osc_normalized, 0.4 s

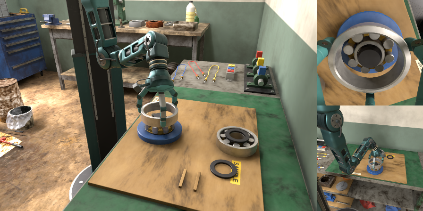R 422 160 94, 0 -1 -100, -99 14 0, 125, tips 0 -71 153, 60 35 152, -62 36 153. Base. Camera 1130 -70 502, -85 27 -46, 31 95 -1

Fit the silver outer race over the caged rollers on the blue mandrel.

[0.001, -0.004, -0.178, 0.000, 0.000, 0.000, -0.49, 0.000, 0.000, 0.000, 0.000, -0.006, 0.000, 0.000, 0.000, -0.006, 0.000, 0.000, 0.000]
